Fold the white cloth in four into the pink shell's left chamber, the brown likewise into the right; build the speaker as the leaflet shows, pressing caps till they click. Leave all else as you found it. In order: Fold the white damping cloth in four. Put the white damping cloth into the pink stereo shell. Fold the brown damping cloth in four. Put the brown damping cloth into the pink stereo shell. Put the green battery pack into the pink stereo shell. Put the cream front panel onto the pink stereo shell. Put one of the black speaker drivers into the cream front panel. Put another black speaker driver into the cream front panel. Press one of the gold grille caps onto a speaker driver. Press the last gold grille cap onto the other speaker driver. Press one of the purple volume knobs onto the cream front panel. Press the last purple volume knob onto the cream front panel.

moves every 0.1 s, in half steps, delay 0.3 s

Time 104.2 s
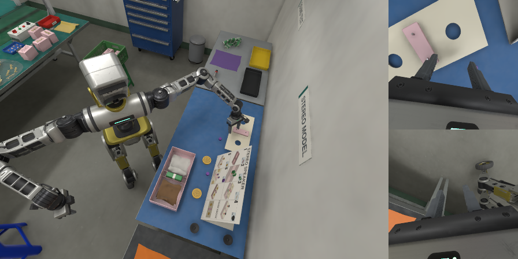C557 R371748287500600500454500589040e308685321 L591765423515596478419500442065e522686466

L536506517498464494500
L535506515498462494500
L535510515499462496500
L533518516499466496500
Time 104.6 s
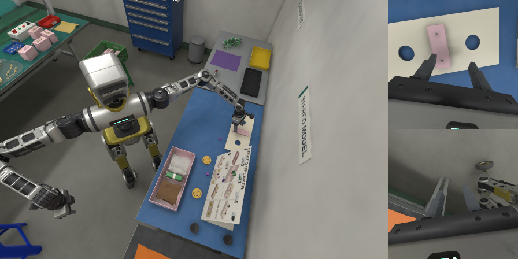C557 R371748287500600500454500589040e308685321 L599766428522596480436499424068e525686463

L528536511499472496500
L518546508499480498503
L510530503499490498500
L503510501
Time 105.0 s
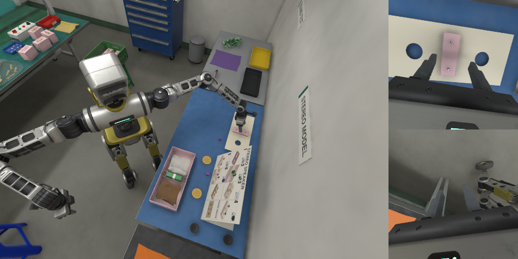C557 R371748287500600500454500589040e308685321 L608770432531594487462500408068e528687459

hold
hold
hold
hold
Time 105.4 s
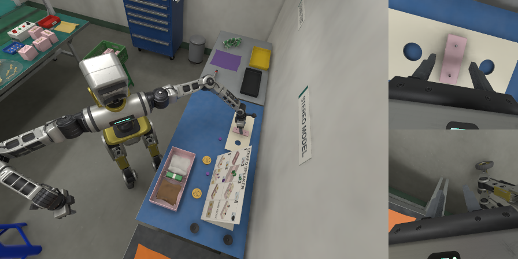C557 R371748287500600500454500589040e308685321 L610775432532594489468500405071e531688454

L500514500
L498530501
L498534501
L499528503500500500487
L501520502
L500512500
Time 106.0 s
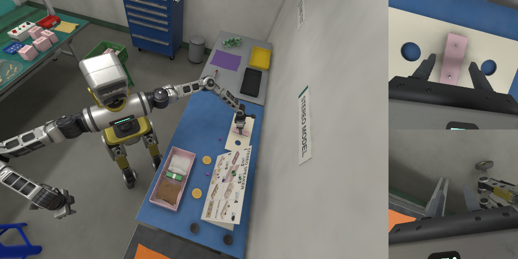C557 R371748287500600500454500589040e308685321 L609779432532594489468500405071e532688453

L500504500
hold
L500500500502500499472
hold
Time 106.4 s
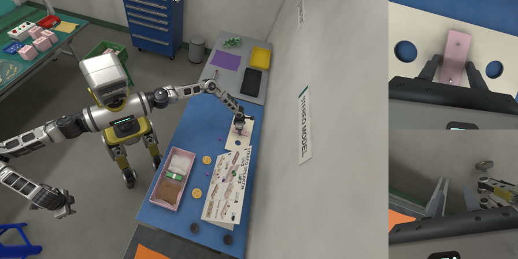C557 R371748287500600500454500589040e308685321 L609783433532594489468500405058e534690449

hold
L500500500500500500500
hold
L500492500
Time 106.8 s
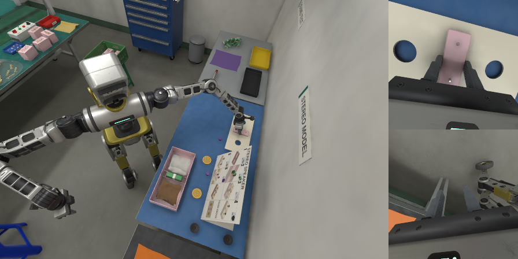C557 R371748287500600500454500589040e308685321 L609783432533594489468500405045e534689449

L500478500
L500458500
L499444498
L500460500
L500486500
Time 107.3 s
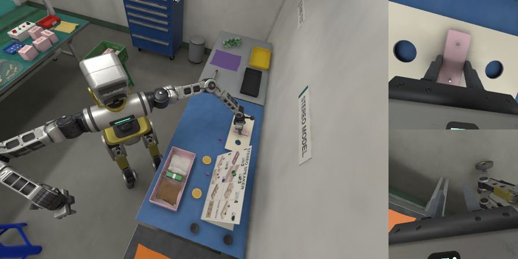C557 R371748287500600500454500589040e308685321 L609782433532594489468500405046e533689451

hold
hold
L490466502500504500500
L475438503501508502500
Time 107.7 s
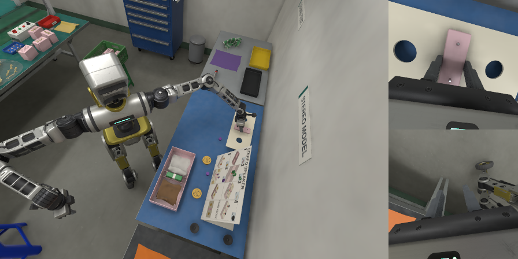C557 R371748287500600500454500589040e308685321 L609774433532594489468500405046e530687456

L443438508501518504500
L412452509502528506500
L395466510503532508500
L389474506503534508500
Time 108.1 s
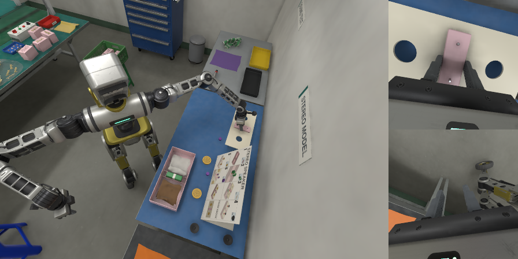C557 R371747287500600500454500589040e308685321 L607768433531594489465500406046e527686461

L390480491505528509500
L394486472505518509500
L402492448505508509500
L411498432505498509500e499488498
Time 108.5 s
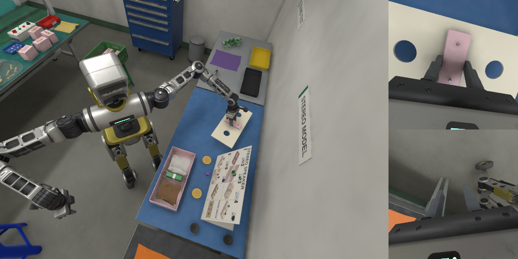C557 R371748287500600500454500589040e308685321 L585759435524596484444500417046e513680475

L424502419503490509500e519500487
L435504409503484508500e536506476
L442506406503480508500e553514459
L449506401503476508500e563520450
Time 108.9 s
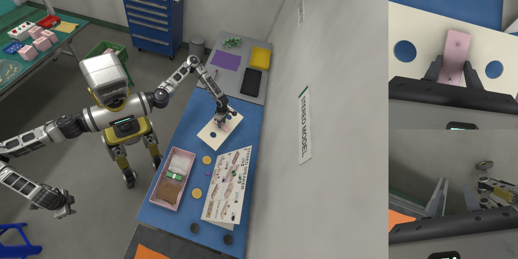C557 R371747287500600500454500589040e308685321 L566757427518597487438501421046e507675478

L451506401502476506500e563528445
L448506404499478504500
L444506405499480504500
L441504409499482503500
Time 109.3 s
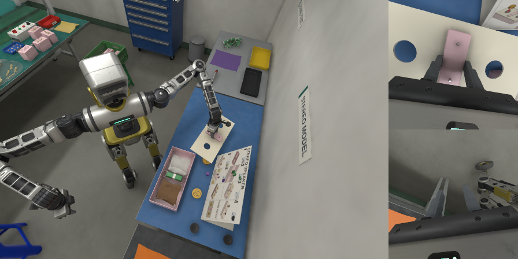C557 R371747287500600500454500589040e308684321 L551759404514599493452501412046e518678470

L437502410498484501500
L434500413499486498500
L429498417498490494500
L424498421495494493500
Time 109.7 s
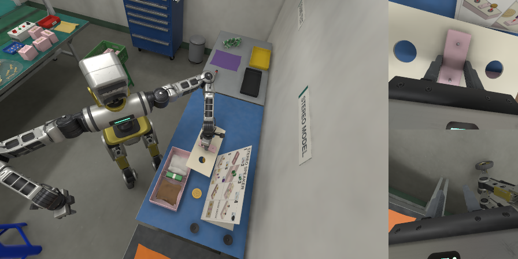C557 R371748287500600500454500589040e308684321 L539760383512599496467500406046e531684455

L420496427495498493500
L418492432497502491500
L415492435496504489500e500528377
L413492436495504487500
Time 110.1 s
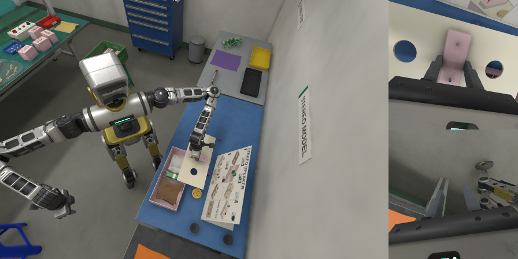C557 R371748287500600500454500589040e308684321 L524761365517599496475500403046e539692433

L413490436495504487500
L416496439496504489500
L436518453497504491500
L460538472498504494500
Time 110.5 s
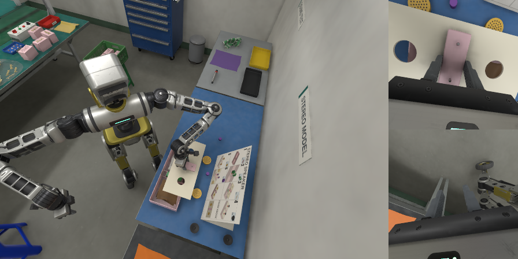C557 R371748287500600500454500589040e308685321 L505759350525596493473500404046e540699406

L481528488
hold
hold
L500498500499500498500
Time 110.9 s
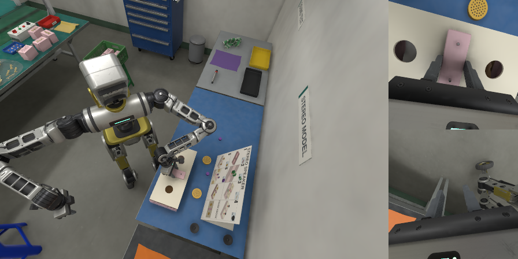C557 R371748287500600500454500589040e308685321 L491763339532594490471500404046e532705386

hold
hold
L502512499
L503524497
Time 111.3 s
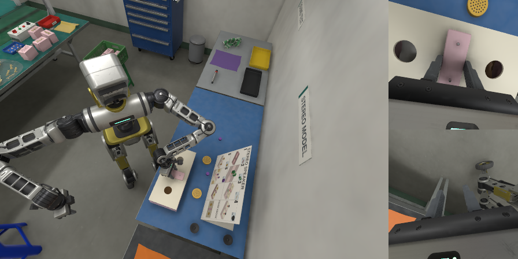C557 R371748287500600500454500589040e308685321 L490764339532594489471499404046e532706385

L501524497e497502499
L500516500
L498514505
L496514508
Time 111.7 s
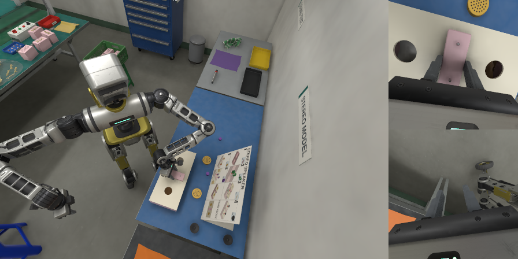C557 R371748287500600500454500589040e308685321 L490767339533594489470500404046e531707385

L493516511
L492518513
hold
hold
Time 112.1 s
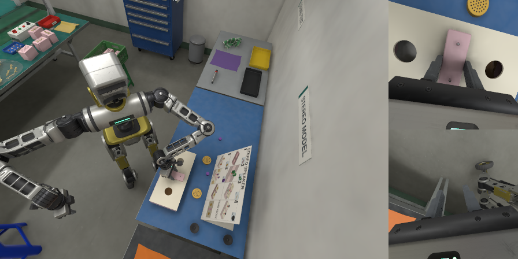C557 R371748287500600500454500589040e308685321 L490768338534593488470499404046e531707385

hold
L496518512
L495518515
L493512511
L495504510
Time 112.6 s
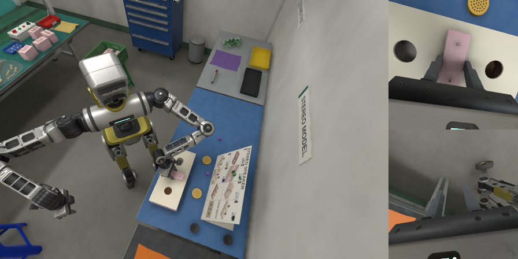C557 R371748287500600500454500589040e308685321 L490768339535593488470499405046e531707385

L495504510
L495504510
hold
L496504508503498501500
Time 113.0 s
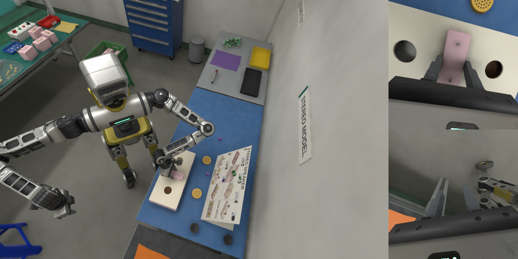C557 R371748287500600500454500589040e308685321 L489770340533594489470499404046e531708385

hold
hold
L496500508
L496500508503498501516
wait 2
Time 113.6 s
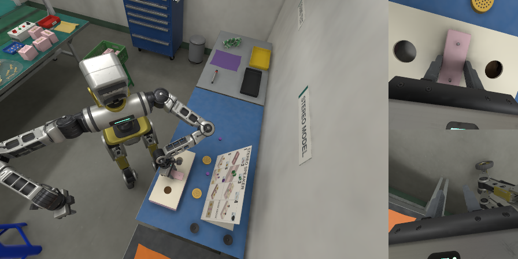C557 R371748287500600500454500589040e308685321 L489770341533594489470499404046e531708385

hold
hold
hold
L503468503
L510438509501496502500
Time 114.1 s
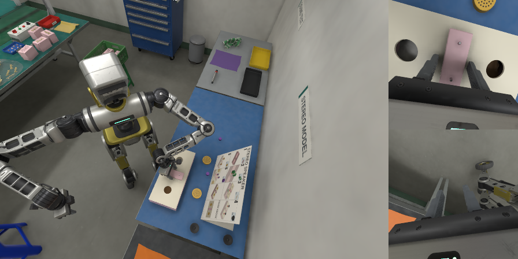C557 R371748287500600500454500589040e308685321 L489770342533594490471500404062e531708386

L532438529501486504500
L555452550502476506500
L565470551501468508500e535466585
L566486540502466510500
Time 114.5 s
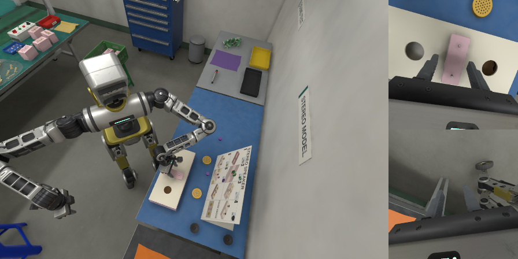C557 R371748287500600500454500589040e308685321 L490761343532594491474500404062e532705387

L560492514502466510500
L555494486501464508500
L547494455501464508500
L540494434499466509500
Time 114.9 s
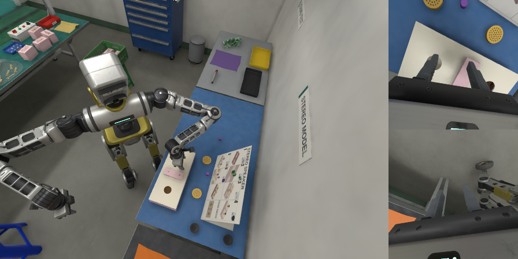C557 R371747287500600500454500589040e308685321 L503755352528596498494499400062e539699404

L532494429498470507500
L524494436498476505500
L512496462499486503500
hold
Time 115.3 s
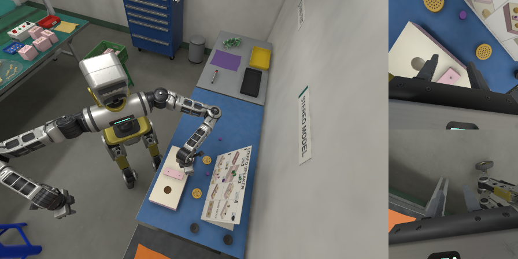C557 R371748287500600500454500589040e308685321 L513754344520598505521500402062e539698403

hold
hold
B500500499
B504500490
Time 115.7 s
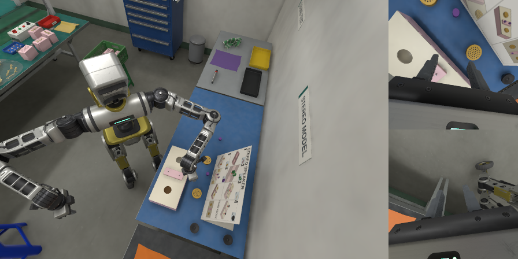C557 R371748287500600500454500589040e308685321 L516753335517598507533501405062e538698397

B510500474
B517499457
R497502499 L499500496 B522499445
L499500496 B525499440
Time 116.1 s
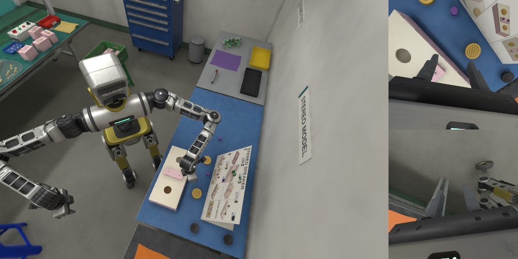C557 R369747287500600500456500590040e308685322 L516753332517598506530500405062e538698395

B524499443
B520499452
B513499466
B506500484
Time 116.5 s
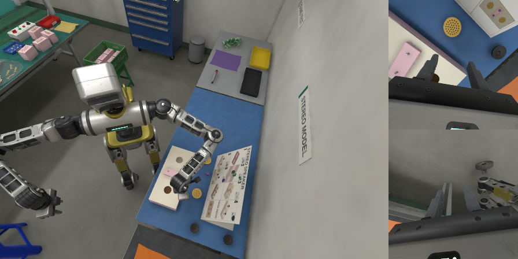C557 R354748287500600500472500596040e300685331 L506753306518598503514500401062e539698367

R503498501 L501500504
L503500503
hold
hold
